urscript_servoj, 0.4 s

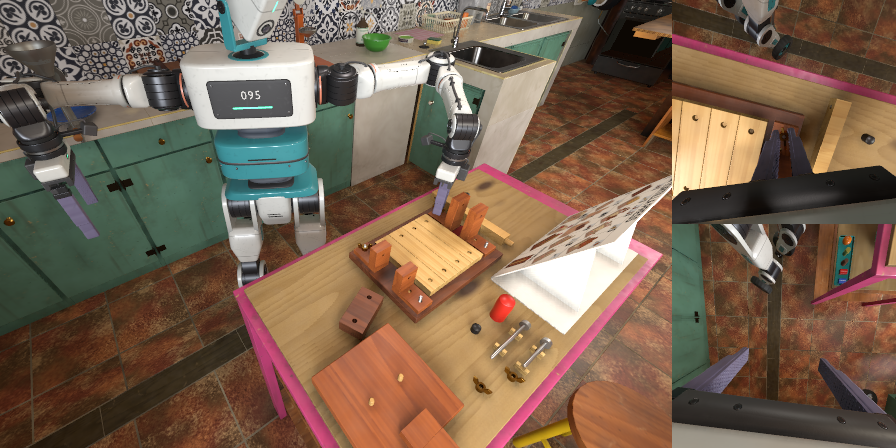R joints 103 85 -88 121 -81 102 -77, 340 -390 174, 0 0 -100, 92 40 0, 128. L joints 79 106 -87 116 90 -82 63, 278 512 71, 0 0 -100, -80 60 0, 16. Torso joints 382. Base. Camera 970 121 678, -73 9 -68, 11 99 1
servoj([1.7991, 1.4877, -1.5396, 2.1135, -1.4203, 1.7833, -1.3386]) # right
rq_move(0) # right
servoj([1.3759, 1.8578, -1.5114, 2.0285, 1.5661, -1.4355, 1.0952]) # left
rq_move(224) # left
set_torso([0.382])
set_base([0.000, 0.000, 0.0000])

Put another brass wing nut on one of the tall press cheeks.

servoj([1.7993, 1.4860, -1.5394, 2.1129, -1.4199, 1.7842, -1.3374]) # right
servoj([1.3469, 1.8588, -1.4925, 2.0242, 1.5713, -1.4212, 0.5696]) # left
rq_move(255) # left
set_base([0.000, 0.000, 0.0004])
